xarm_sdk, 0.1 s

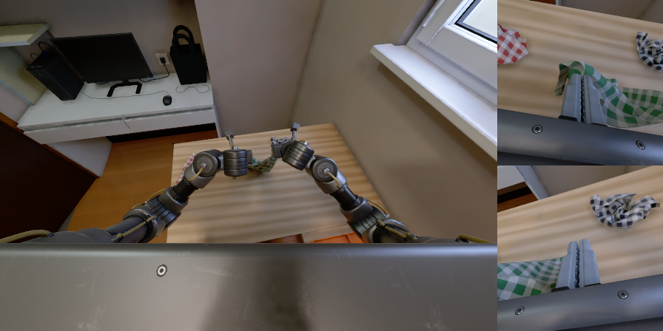R 564 -134 256, 72 9 -69, 12 -99 0, 2. L 520 47 256, 67 4 -74, 7 -100 0, 2. Base. Head 0 58. Camera 118 0 816, 53 0 -85, 0 -100 0
right.set_servo_cartesian([564.4, -134.2, 256.2, 179.8, -46.7, 7.2])
right.set_gripper_position(15)
left.set_servo_cartesian([520.5, 46.9, 256.1, 179.8, -42.0, 4.1])
left.set_gripper_position(16)
base.move(0.0, 0.0, 0.0)
head.move(0.0, 58.1)

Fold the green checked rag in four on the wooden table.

right.set_servo_cartesian([550.5, -135.7, 289.5, 179.4, -48.7, 7.4])
right.set_gripper_position(30)
left.set_servo_cartesian([510.6, 49.0, 289.7, 180.0, -46.5, 4.2])
left.set_gripper_position(31)
